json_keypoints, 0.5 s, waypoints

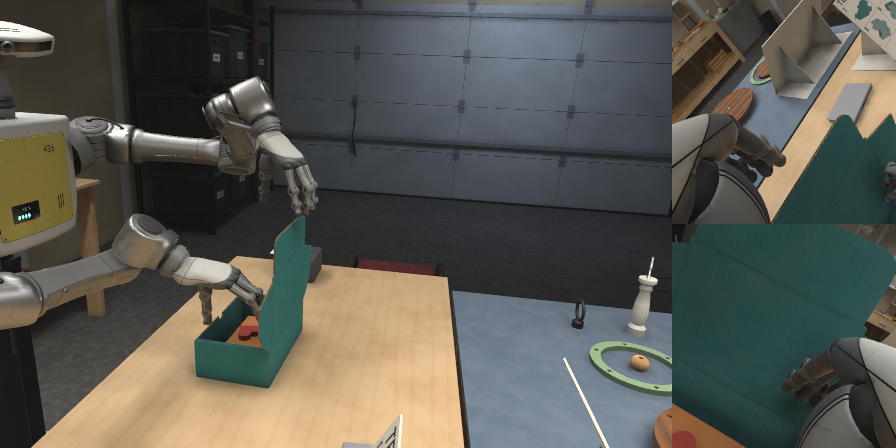R 630 -84 134, 26 21 -94, 96 4 28, 103, tips 9 -9 134, 25 111 135, 6 111 135, -12 111 131. L 689 24 339, -1 0 -100, -88 48 1, 104, tips 9 10 133, 25 -112 135, 7 -112 135, -11 -113 131. Base. Camera 996 -940 601, -18 94 -29, 98 20 4
{"right": {"points": [598.3, -109.6, 246.6, 570.7, -86.9, 116.6, 688.7, -81.5, 150.6], "thumb": [9.0, -8.5, 133.5], "index": [24.9, 110.6, 135.3], "middle": [6.3, 110.6, 135.4], "ring": [-11.7, 110.9, 131.5]}, "left": {"points": [690.3, 24.1, 458.5, 635.0, 54.1, 339.1, 743.4, -5.5, 338.0], "thumb": [8.7, 10.5, 132.9], "index": [25.3, -112.3, 134.9], "middle": [6.8, -112.3, 135.4], "ring": [-11.2, -113.4, 131.2]}, "base": [0.0, 0.0, 0.000]}

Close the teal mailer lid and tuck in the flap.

{"right": {"points": [597.2, -157.3, 241.1, 587.0, -119.1, 112.2, 700.0, -123.7, 160.6], "thumb": [9.1, -9.2, 133.9], "middle": [6.2, 110.5, 135.5], "ring": [-11.6, 111.0, 131.5]}, "left": {"points": [707.1, 8.0, 457.4, 652.5, 37.0, 337.4, 761.9, -20.8, 337.5], "thumb": [8.8, 10.6, 133.3], "index": [25.3, -112.4, 135.1], "middle": [6.8, -112.5, 135.4], "ring": [-11.1, -113.6, 131.2]}, "base": [0.2, -0.1, 0.000]}
